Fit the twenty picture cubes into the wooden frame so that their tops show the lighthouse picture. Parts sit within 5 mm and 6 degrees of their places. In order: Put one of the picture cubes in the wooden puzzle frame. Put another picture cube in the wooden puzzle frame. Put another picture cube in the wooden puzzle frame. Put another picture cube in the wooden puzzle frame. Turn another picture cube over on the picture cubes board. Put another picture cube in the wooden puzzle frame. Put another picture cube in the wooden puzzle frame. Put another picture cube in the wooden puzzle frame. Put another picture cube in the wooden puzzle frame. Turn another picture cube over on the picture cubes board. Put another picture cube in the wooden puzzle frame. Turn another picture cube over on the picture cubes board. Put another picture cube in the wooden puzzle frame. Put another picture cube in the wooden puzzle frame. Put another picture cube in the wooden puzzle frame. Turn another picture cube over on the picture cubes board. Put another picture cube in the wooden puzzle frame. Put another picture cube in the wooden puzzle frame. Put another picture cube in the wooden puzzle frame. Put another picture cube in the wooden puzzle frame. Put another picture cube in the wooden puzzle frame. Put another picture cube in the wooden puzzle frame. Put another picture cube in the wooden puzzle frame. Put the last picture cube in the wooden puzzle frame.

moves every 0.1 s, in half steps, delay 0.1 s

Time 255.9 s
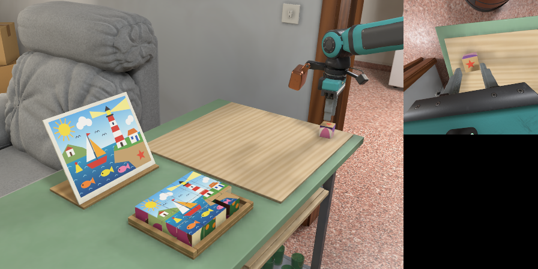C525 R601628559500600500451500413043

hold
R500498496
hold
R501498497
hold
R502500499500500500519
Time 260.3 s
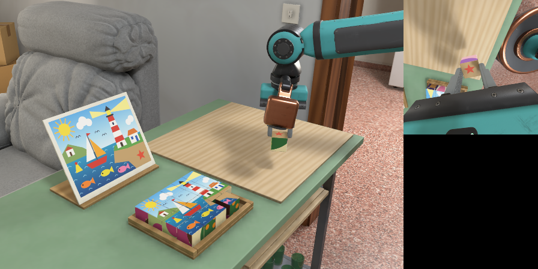C525 R545615489500600501600500500039

R398500367498388500500
R407504376498396500500
R417508392497408501500
R435514414497426501500
R453518440497448500500
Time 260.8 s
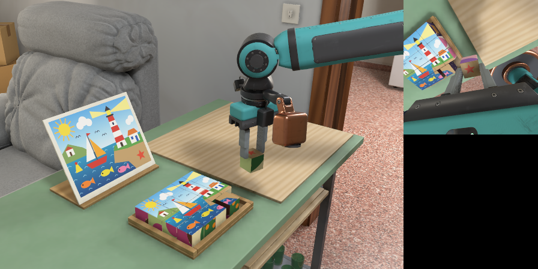C525 R526616465500600501575499566039

R471522461499468501500
R486522481500482500500
R495518491500492500500
R500514497
R503508500
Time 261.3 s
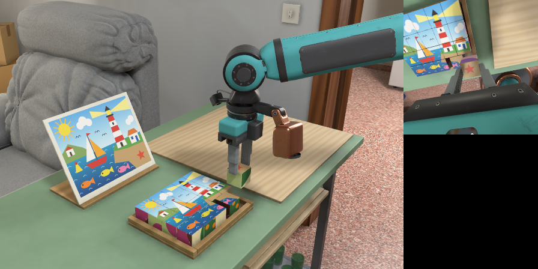C525 R521620458500600500561500580039

R503504500
hold
hold
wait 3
R504496502
R505496504
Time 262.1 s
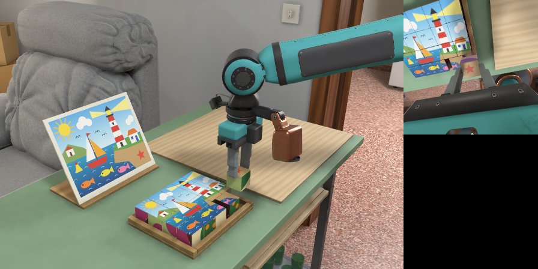C525 R521622458500600500561500580039

hold
hold
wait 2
R503506500
R503516500
R503532500
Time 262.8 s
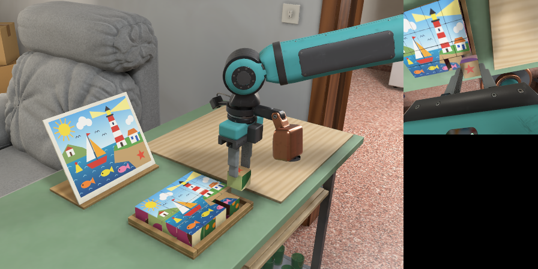C525 R522622459500600500561500580039

R503542500
R503542500
R502536499
R496520495
R494510492
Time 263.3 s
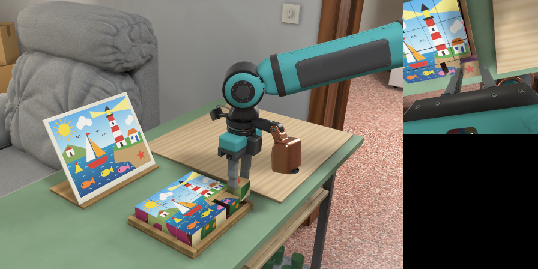C525 R521630459500600500561500580039

R490502487
R487500487
R490498490
R494498492
R499500496
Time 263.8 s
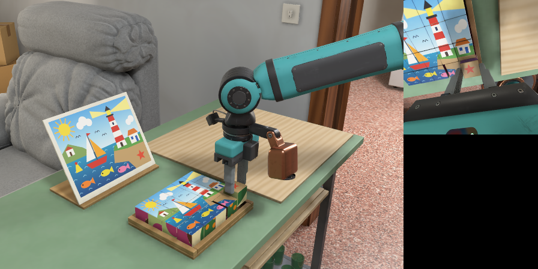C525 R519631457501600500561499580039

R500502497
R502508499
R503512500
R503512500
R503510500
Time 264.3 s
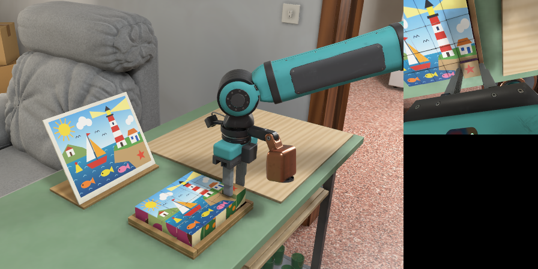C525 R519633456500600500561500580039

hold
hold
hold
hold
R503498500500500500523
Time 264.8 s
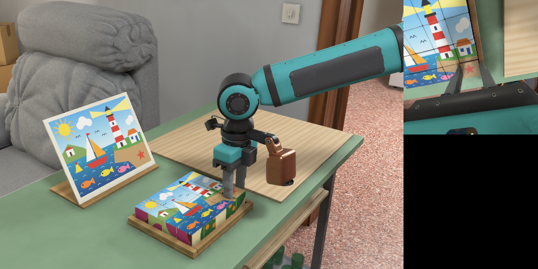C525 R519634456500600500561500580039

hold
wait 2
R503494500
R503486500
R503466500
R501438502
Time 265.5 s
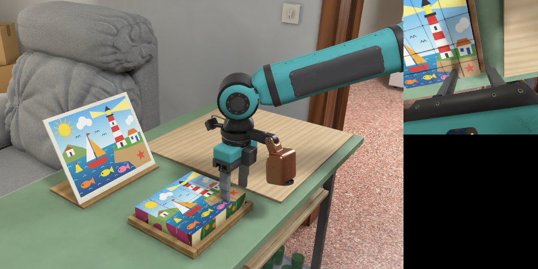C525 R519633456500600500561500580062

R504416509
R507400522
R515398546
R521398574
R531406600
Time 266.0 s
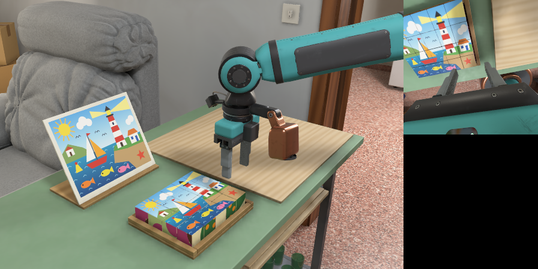C525 R520616460500600500560500580062

R535416619
R536428621
R532440609
R526454583
R518466554
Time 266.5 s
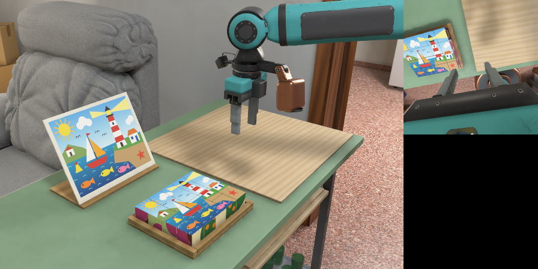C525 R526601482500600499560500580062

R510478530
R506486515
hold
hold
hold
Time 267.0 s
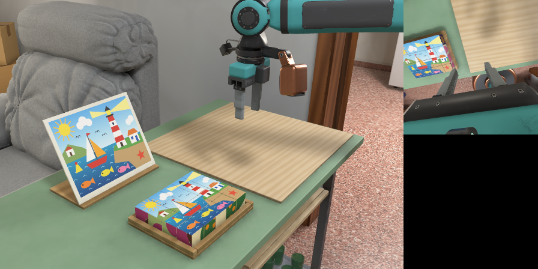C525 R527598488500600500561500580062

hold
hold
hold
hold
hold
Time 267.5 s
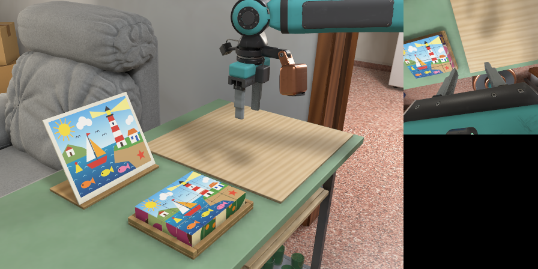C525 R527598488500600500561500580062

hold
hold
